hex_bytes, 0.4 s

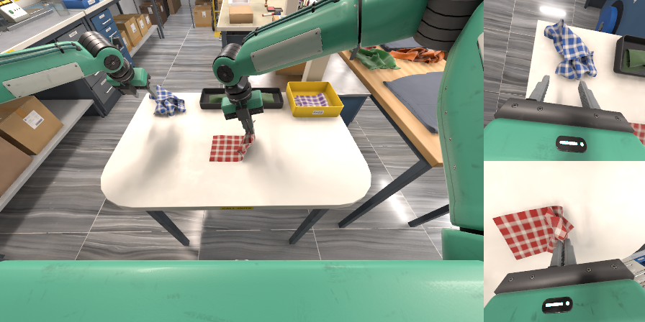R 26 394 432, 24 97 -1, 97 -24 0, 3. L -358 369 599, -1 86 50, 100 1 0, 60. Base. Head 0 52. Camera 489, 0 79 61, 100 0 0

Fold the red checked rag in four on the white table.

80661C7D35F28147F7FFF80080080080080080074B800800800800800
